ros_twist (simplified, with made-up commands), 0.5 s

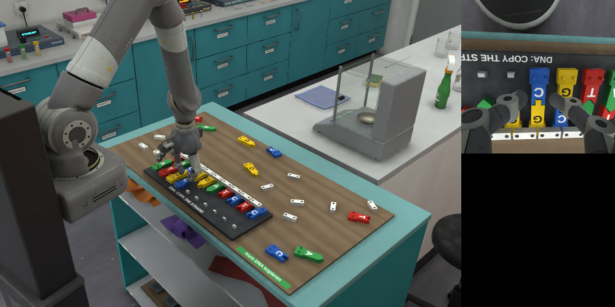R 464 21 72, 2 7 -100, 19 98 7, 30, tips 0 -28 176, 30 115 165, 0 26 178, -30 115 164. Base. Camera -447 -903 945, 66 53 -53, 63 -78 0

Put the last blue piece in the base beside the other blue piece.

twist: {linear: {x: -0.032, y: -0.176, z: 0.056}, angular: {x: -0.01, y: 0.00, z: -0.65}}
gripper: {position: 0.031}
thumb: {thumb_x: 0.000, thumb_y: 0.000, thumb_z: 0.000}
index: {index_x: 0.000, index_y: 0.008, index_z: -0.007}
middle: {middle_x: 0.000, middle_y: 0.000, middle_z: 0.000}
ring: {ring_x: 0.000, ring_y: 0.009, ring_z: -0.006}
cmd_vel: {linear: {x: 0.000, y: 0.000}, angular: {z: 0.000}}
